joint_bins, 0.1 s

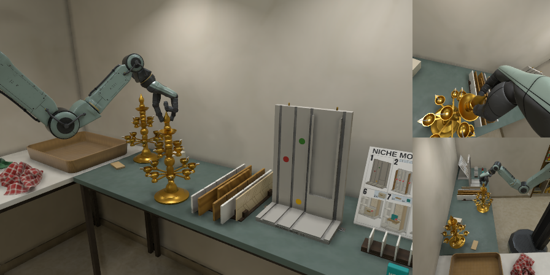R joints 17 31 98 -10 -94 13, 703 -204 1171, 0 0 -100, 83 -56 0, 12, tips 18 34 149, 22 77 151, 9 54 84, -13 50 74. Torso joints 827. Base. Camera -273 -1150 1484, 76 58 -29, 60 -80 -3

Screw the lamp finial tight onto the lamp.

128 128 128 128 128 128 0 125 112 131 126 143 132 128 128 128 128 128 128 128 128 128 128
